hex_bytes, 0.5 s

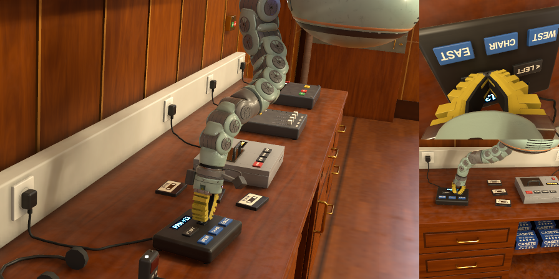R 35 601 1418, -8 98 -19, -39 -21 -90, 0. Camera 659, 2 28 96, 100 -9 0

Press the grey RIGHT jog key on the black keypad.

8007EC83D800800800FED
